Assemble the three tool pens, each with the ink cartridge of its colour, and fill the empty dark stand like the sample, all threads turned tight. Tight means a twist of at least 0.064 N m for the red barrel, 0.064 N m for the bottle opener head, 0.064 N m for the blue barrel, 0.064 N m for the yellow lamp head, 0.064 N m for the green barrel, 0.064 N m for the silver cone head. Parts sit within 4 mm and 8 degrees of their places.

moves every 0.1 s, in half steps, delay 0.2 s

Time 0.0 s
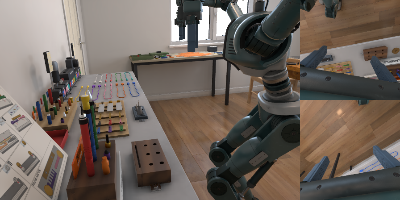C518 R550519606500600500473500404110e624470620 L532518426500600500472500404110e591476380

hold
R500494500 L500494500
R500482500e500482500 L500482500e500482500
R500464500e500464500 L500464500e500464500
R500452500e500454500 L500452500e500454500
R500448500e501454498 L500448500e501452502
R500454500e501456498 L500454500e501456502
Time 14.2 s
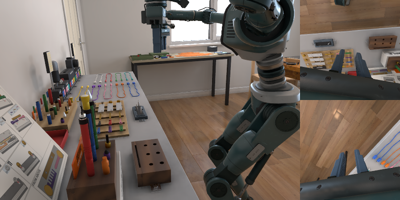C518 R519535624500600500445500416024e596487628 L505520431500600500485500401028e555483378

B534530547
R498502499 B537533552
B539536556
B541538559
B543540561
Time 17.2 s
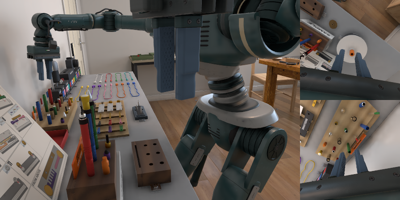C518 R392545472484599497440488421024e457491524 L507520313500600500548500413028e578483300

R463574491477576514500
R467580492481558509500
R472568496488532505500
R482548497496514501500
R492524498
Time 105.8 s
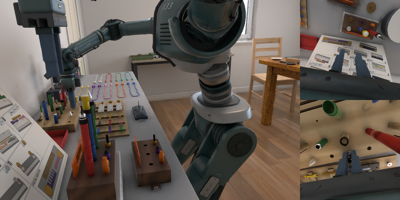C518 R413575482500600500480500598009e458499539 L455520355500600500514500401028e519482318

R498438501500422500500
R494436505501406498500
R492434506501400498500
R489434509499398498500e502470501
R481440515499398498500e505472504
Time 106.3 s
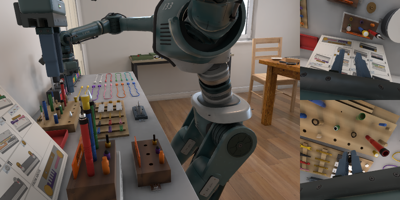C518 R412559483500600500427500568009e459493541 L455520355500600500514500401028e519482318

R472450523498398499500
R462470530500400500500
R454490534500404500500
R462506530501420498500
R475512522500444500500
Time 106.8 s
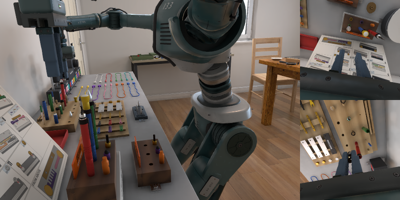C518 R405547489500600500402500482009e459488541 L455520355500600500514500401028e519482318

R487508509500470500500
R495502503
hold
hold
R500500508
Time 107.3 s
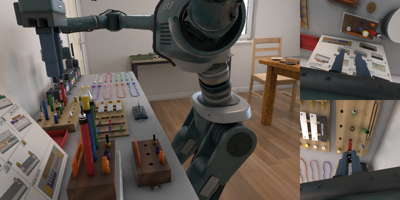C518 R400548492500600500414500449009e458490540 L455520355500600500514500401028e519482318

R498502514
R499504510
hold
R500506500
R500506500
R500506500
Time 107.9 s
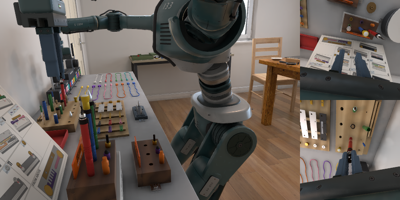C518 R400549494500600500414500449009e459491541 L455520355500600500514500401028e519482318

R500504500
R500504500
hold
R500504500
hold
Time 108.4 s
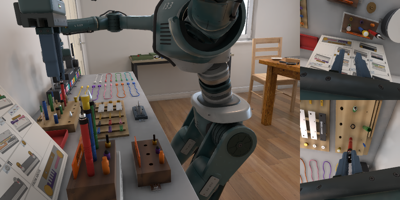C518 R400550494500600500414500449009e459491541 L455520355500600500514500401028e519482318

R500504500
R500506500
hold
hold
R500502500
R500498500
R500494500
R500490500
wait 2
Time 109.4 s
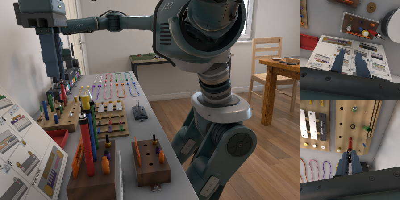C518 R400550494500600500414500449009e459491541 L455520355500600500514500401028e519482318

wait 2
R502502501
R500504500
R500504500
R500504500
hold
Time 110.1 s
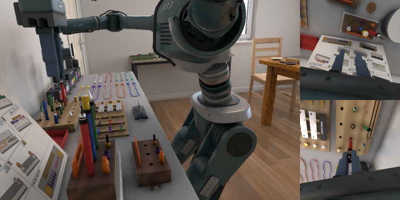C518 R400550494500600500414500449009e459491541 L455520355500600500514500401028e519482318

R500504500
hold
R500504500
hold
R500504500
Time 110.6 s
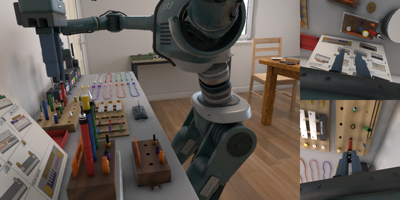C518 R400551494500600500414500449009e459491541 L455520355500600500514500401028e519482318

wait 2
R500506494500518500500
R499508489500542500500
R500508492500572500500
R501506498502598501500e501494498
R501506498500608500500
R500506500500610500500
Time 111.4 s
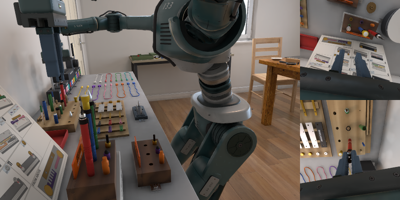C518 R400551493500600500403500477009e458492540 L455520355500600500514500401028e519482318

R500506500500612500500
R500506500501612502500
R500506500501612502500e500494500
R500506500501612502500
R498506499501612502500
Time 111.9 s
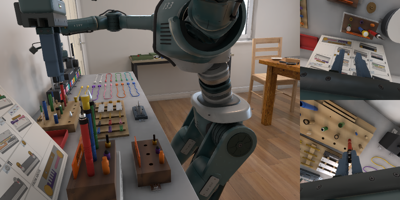C518 R400551493500600500428500570009e458490539 L456520355500600500514500401028e519482318

R498506501501612502500
R498506501501612502500
R499506502502612501500e501490498
R499506502502612501500
R499506502502612501500
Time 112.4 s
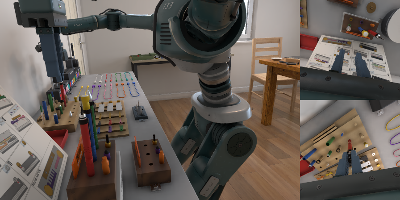C518 R400551493500600499522501597009e458489539 L455520355500600500514500401028e519482318

R499506502502612501500
R499508502502610501500
R501508502502610501500
R501508502502612501500
R499508502502612499500
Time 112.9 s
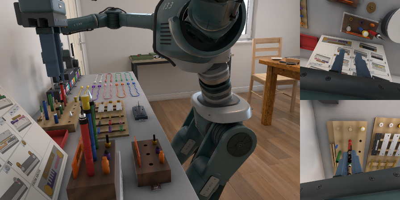C518 R400551493500600499595501532009e458487539 L455520355500600500514500401028e519482318

R499508502502604499500
R501508502502566499500
R501508502502526501500
hold
hold
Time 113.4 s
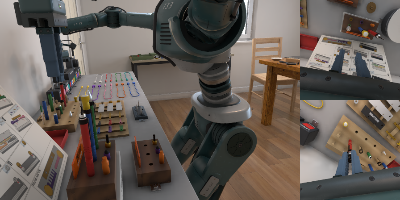C518 R400551492500600499584500445009e458486539 L456520355500600500514500401028e519482318

R499502502502500499511
R499500502502492499500
R499498502500450500500
R500496500500406500500e500498500
R500498500500386500500
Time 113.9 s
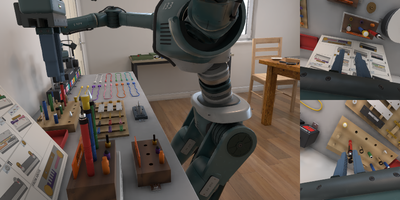C518 R400551493500600500584500446020e458486539 L455520355500600500514500401028e519482318

R500500500499380498500
R500500500499380498500
R500500500498380499500
R500500500500380500500
R500500500500380500500
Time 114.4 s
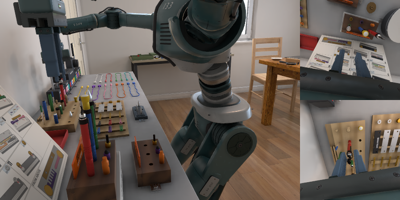C518 R400551493500600500591500541020e458487539 L455520355500600500514500401028e519482318

R501500498498378499500e500498500
R500502500499378498500
R500500500500380500500
R500500500500380500500
R500500500499380498500
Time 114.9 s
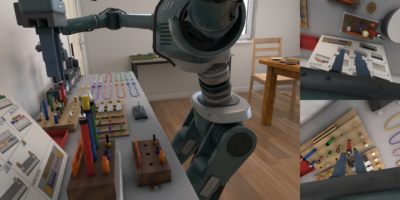C518 R400551493500600500502500600020e458488539 L455520355500600500514500401028e519482318

R500500500499380498500
R500500500498380499500
R500500500498380499500
R500500500498380499500
R500500500500380500500e500498500
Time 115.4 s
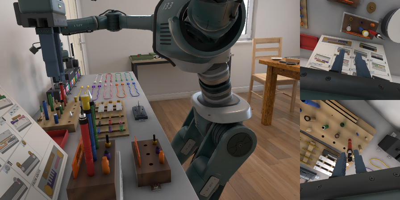C518 R400551493500600500412500547020e458491540 L455520355500600500514500401028e519482318

R500500500500380500500
R500500500501380498500
R499502502501380498500
R500500500499380498500
R500500500499380498500
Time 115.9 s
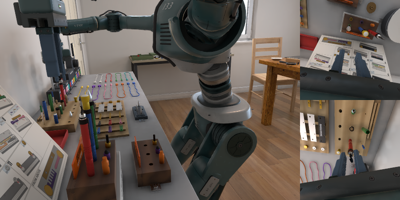C518 R400551493500600500419500441020e458491540 L455520355500600500514500401028e519482318

R500500500498380499500
R500500500498380499500e498500499
R500500500500388500480
R500500500500430500500
R500500500500474500500
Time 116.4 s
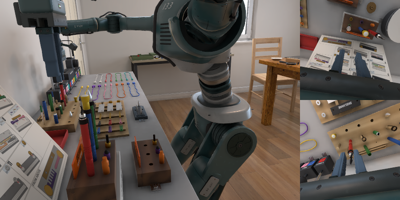C518 R400551493500600500517500401020e458493540 L455520355500600500514500401028e519482318

hold
hold
hold
R500500500500504500500
R500504500500518500500
R499508502502540501500
